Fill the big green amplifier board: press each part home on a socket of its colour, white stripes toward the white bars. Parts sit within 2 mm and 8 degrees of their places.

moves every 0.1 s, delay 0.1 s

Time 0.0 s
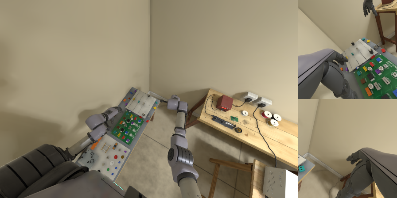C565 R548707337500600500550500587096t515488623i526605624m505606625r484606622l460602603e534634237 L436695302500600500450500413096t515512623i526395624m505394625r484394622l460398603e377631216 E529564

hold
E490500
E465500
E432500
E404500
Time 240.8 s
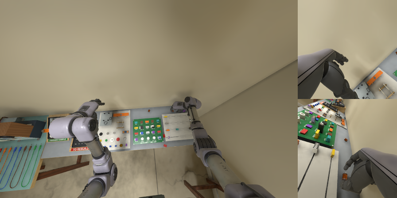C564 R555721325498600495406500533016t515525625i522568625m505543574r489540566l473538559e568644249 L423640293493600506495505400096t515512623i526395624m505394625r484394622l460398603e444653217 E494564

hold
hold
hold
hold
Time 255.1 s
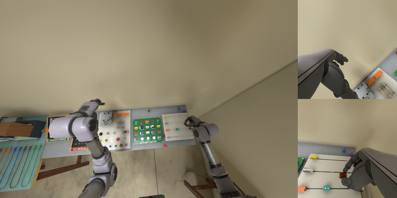C564 R573705292461591488526524594005t514533624i522560625m505545563r488543556l472540551e588646193 L423640293493600506495505400096t515512623i526395624m505394625r484394622l460398603e444653217 E494564

B496499509
B493497518
B489496527
B485495536
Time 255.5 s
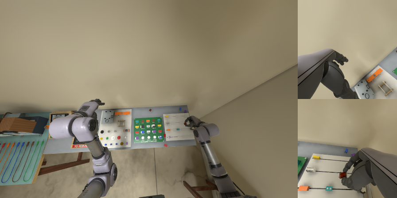C564 R571705293461591487523524594005t514533624i522560625m505545563r488543556l472540551e589646194 L422640290493600506498506400096t515512623i526395624m505394625r484394622l460398603e444653214 E494564

B482493545
B479491553
B477491559
B475490564
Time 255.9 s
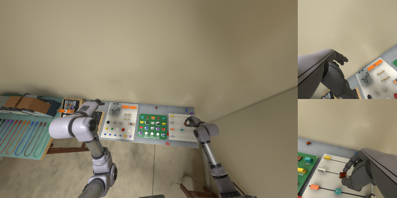C565 R573705292462591486522524595005t514533624i522560625m505545563r488543556l472540551e592646194 L423640287493600506500506400096t515512623i526395624m505394625r484394622l460398603e446652212 E494564

B473489570
B471488573
B470487578
B469487579
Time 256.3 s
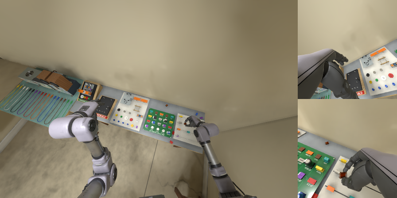C564 R575704295461591487524524594005t514533624i522560625m505545563r488543556l472540551e592645195 L426638292493600506498506400096t515512623i526395624m505394625r484394622l460398603e448651220 E494564

Rt504510497 B469486580
B469486579
B470487577
B471488575
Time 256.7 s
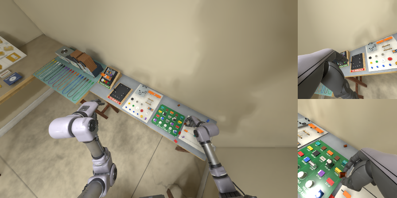C565 R570706295462591486521524595005t516533624i522560625m505545563r488543556l472540551e590647197 L420641288493600506501506400096t515512623i526395624m505394625r484394622l460398603e444653213 E494564

B473489571
B474489567
B476490560
B479492553
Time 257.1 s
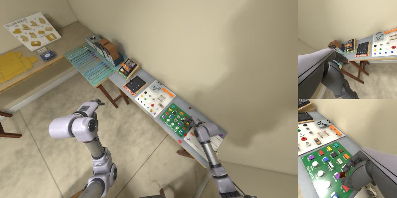C564 R575706293462591486522524595005t516533624i522560625m505545563r488543556l472540551e594647195 L426640288493600506499506400096t515512623i526395624m505394625r484394622l460398603e448653213 E494564

B482493547
B485494539
B488495530
B492497520
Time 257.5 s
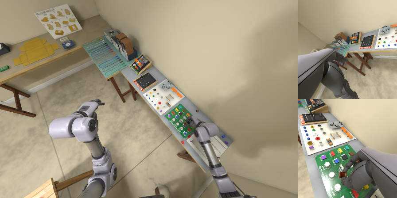C564 R571705295461591487525524594005t516533624i522560625m505545563r488543556l472540551e587647196 L421640294493600506496506400096t515512623i526395624m505394625r484394622l460398603e442653218 E494564

B496499511
hold
hold
hold
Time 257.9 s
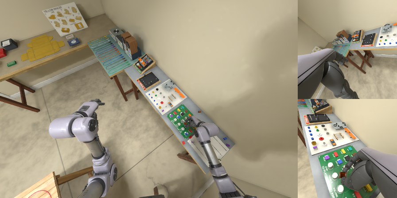C564 R581702297461591488526524594005t516533624i522560625m505545563r488543556l472540551e596643198 L432637298493600506495506400096t515512623i526395624m505394625r484394622l460398603e451649222 E494564

hold
Rt501510497
hold
hold
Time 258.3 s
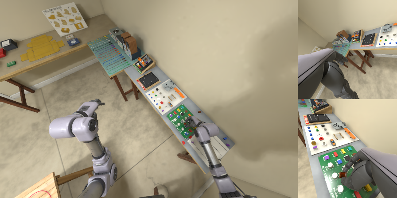C564 R581702297461591488526524594005t515533624i522560625m505545563r488543556l472540551e596643198 L432637298493600506495505400096t515512623i526395624m505394625r484394622l460398603e451649222 E494564

R501496499500500496500
R504492497500500492500
R509493493500500488500
R514495489500500485500
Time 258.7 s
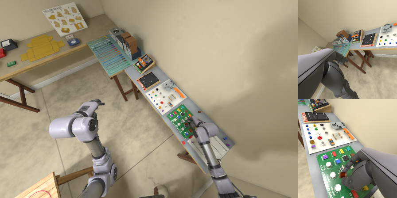C564 R583700296469594488528521594005t514533624i522560625m505545563r488543556l472540551e595643197 L432637298493600506495505400096t515512623i526395624m505394625r484394622l460398603e452649222 E494564

R518496486500500484500
R522498484500500483500
R524499483500500482500
R524500481499500482500
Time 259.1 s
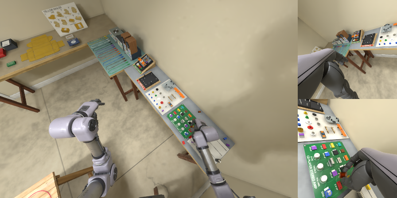C564 R594698288496599488533512594005t514533624i522560625m505545563r488543556l472540551e592642189 L432637298493600506495505400096t515512623i526395624m505394625r484394622l460398603e451649222 E494564

R526500481499499483500
R528501481500499483500
R529502480500500482500
R527503480500500482500
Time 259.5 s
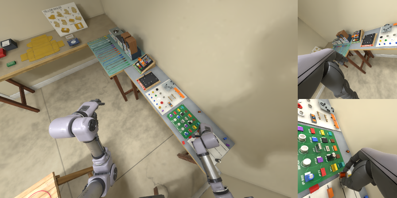C564 R606699281519597488534505594005t514533624i522560625m505545563r488543556l472540551e593640184 L432637298493600506495505400096t515512623i526395624m505394625r484394622l460398603e451649222 E494564

R527504480500500482500
R526505481500500483500
R526506481500500482500
R526508481500500482500
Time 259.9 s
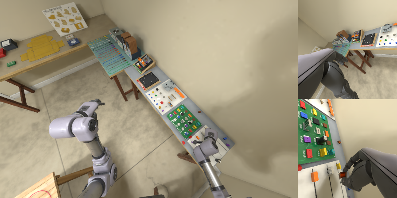C564 R620700271548587488534494594005t514533624i522560625m505545563r488543556l472540551e594636176 L432637298493600506495505400096t515512623i526395624m505394625r484394622l460398603e451649222 E494564

R523511483500500483500
R522515485500500483500
R517520489500500484500
R512524492500500486500
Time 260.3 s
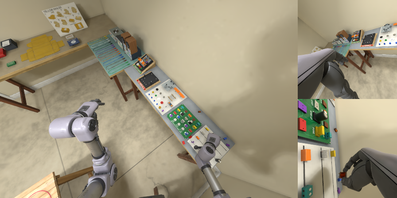C564 R630705265566574488532487594005t514533624i522560625m505545563r488543556l472540551e594635175 L432637298493600506495505400096t515512623i526395624m505394625r484394622l460398603e451649222 E494564

R506527495500500490500
R502527498500499495500
R500522499500499498500
R500516499
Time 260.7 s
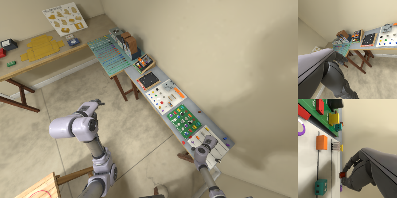C564 R632717263576564489529483594005t514533624i522560625m505545563r488543556l472540551e589640181 L432637298493600506495505400096t515512623i526395624m505394625r484394622l460398603e452649222 E494564

R500508500
R500502500
hold
hold
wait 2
